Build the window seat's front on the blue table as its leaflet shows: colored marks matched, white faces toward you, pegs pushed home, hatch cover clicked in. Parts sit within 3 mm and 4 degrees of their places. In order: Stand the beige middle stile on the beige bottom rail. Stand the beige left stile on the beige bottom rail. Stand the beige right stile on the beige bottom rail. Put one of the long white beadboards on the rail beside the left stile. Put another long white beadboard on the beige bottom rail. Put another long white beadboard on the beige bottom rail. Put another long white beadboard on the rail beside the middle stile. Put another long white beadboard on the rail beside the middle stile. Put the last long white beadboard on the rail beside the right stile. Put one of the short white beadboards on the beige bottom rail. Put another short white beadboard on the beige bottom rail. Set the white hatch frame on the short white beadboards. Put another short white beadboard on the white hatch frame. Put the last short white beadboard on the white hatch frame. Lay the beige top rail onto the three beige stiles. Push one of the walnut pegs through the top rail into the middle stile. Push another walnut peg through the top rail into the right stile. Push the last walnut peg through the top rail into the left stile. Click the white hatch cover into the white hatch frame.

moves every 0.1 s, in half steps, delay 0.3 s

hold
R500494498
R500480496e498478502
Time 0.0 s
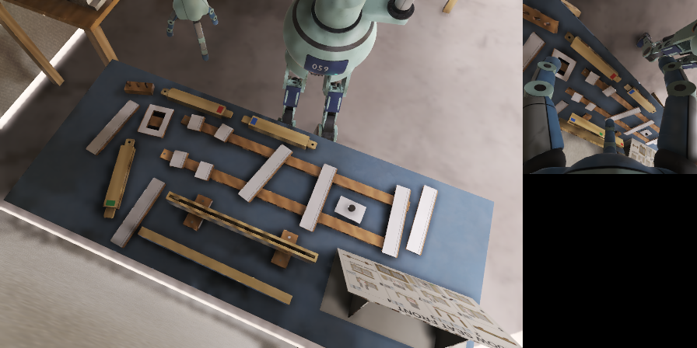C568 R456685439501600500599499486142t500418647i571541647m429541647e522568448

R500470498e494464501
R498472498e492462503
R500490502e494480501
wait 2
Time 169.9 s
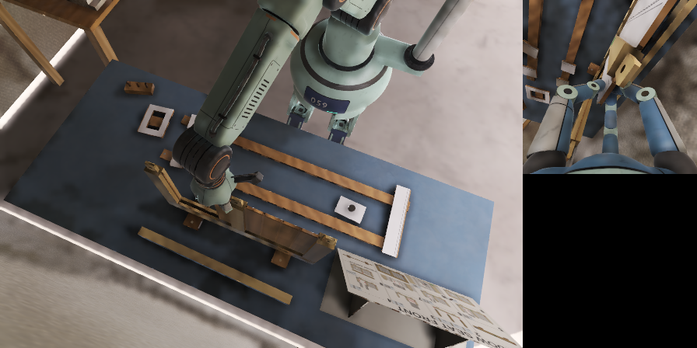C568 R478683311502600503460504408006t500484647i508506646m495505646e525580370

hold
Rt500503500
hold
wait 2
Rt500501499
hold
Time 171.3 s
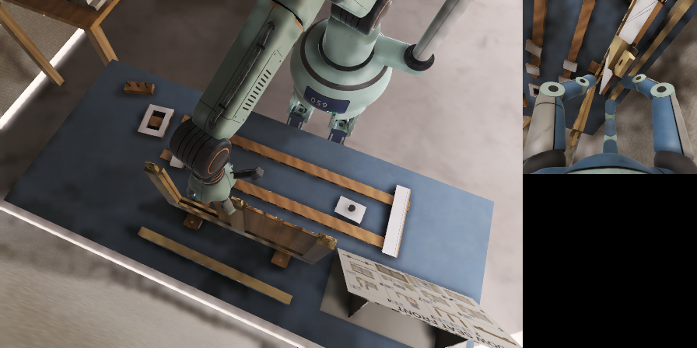C568 R478675311502600503460504408054t500463646i529517646m471518646e526578372

R582478508506482497500
R609528513510474497500
R619554514510470497500
R617564514508470497500
R615566514506468499500
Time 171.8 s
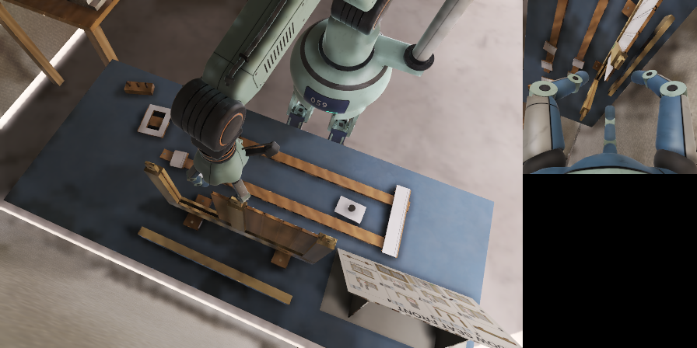C568 R488654312503600506466506406070t500457647i537522647m463522646e534569378

R617566514506466499500
R615566514506466499500
R617568514504464496500
R617566516502462496500
R617566516502460498500
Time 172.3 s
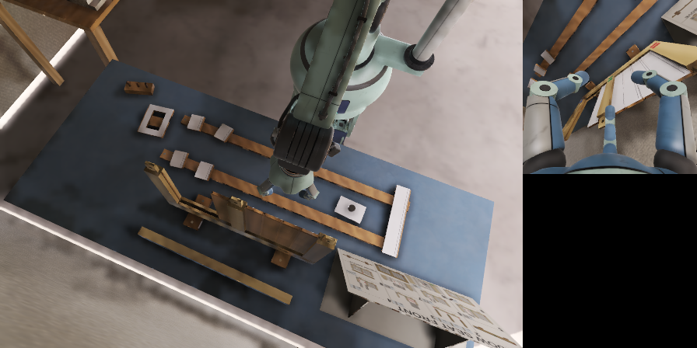C568 R520671317500599514496514401070t500457647i537522647m463522646e547565378

R617566516502460496500
R615566514500460496500
R615564514498460496500
R619566516498458496500
R617566516497458494500
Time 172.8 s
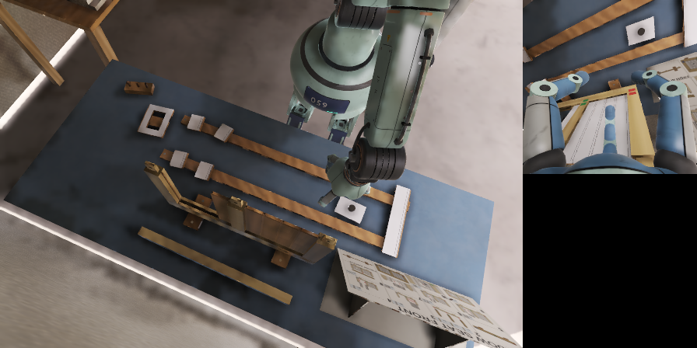C568 R553690321496599517533517407070t500457647i537522647m463522646e559567373

R617566516497458494500
R617566516495460493500
R617566516493460491500
R617566516493460491500
R614566509491464491500
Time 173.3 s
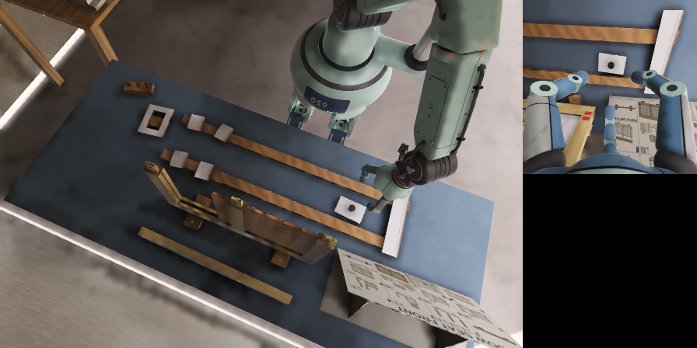C568 R585708326493599513567514427070t500457647i537522647m463522646e575574364

R614568505491464489500
R585558476491470489500
R533538431493480491500
R491524407497490494500
R471518409
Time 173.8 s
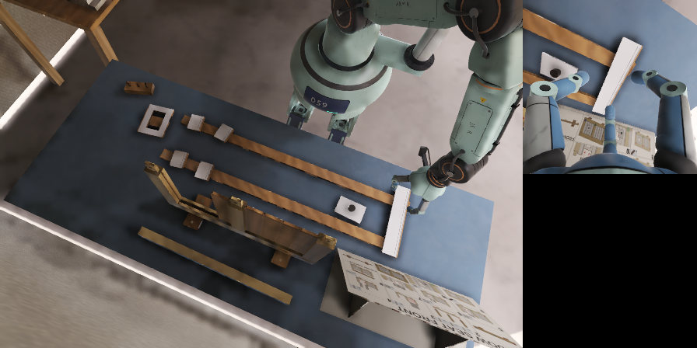C568 R617726330496600504590505456070t500457647i537522647m463522646e596586359

R473522431
R485532468
R495528493
R500512500
hold
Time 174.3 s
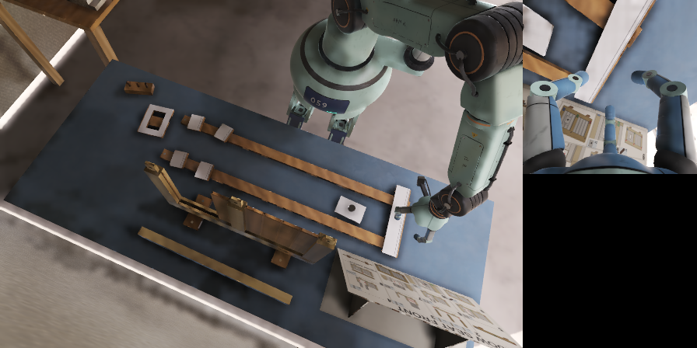C568 R617735309501600502594500465070t500457647i537522647m463522646e594598349

R500500500
hold
Rt500487500i489494500m510493500
hold
Rt500489500
hold
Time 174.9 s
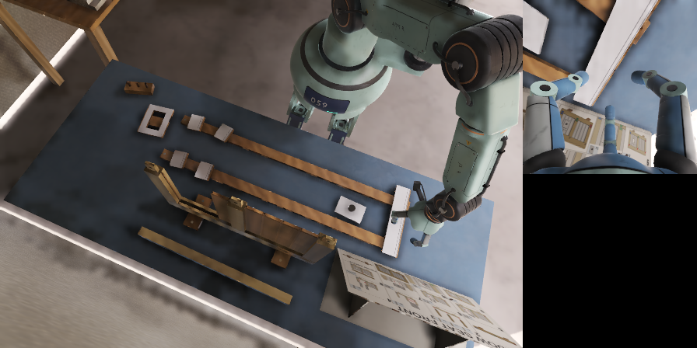C568 R617738309501600501594500465070t500457647i537522647m463522646e594601348

Ri498499500
Rm501500500
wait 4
R498516500
R496532498498498502500
R496542498
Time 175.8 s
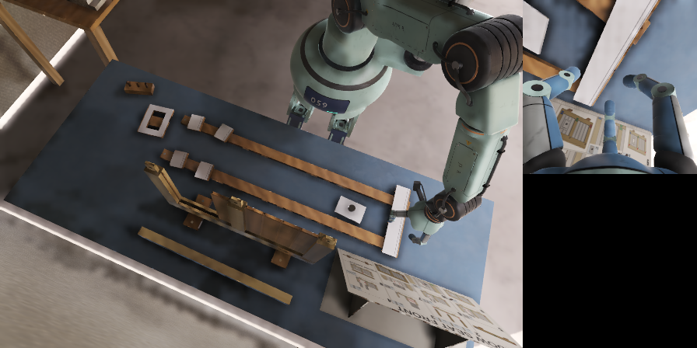C568 R617738309501600501594500465062t500444647i526515647m474515646e594601348

R498544500
R498536500
R498524500
R500512500
hold
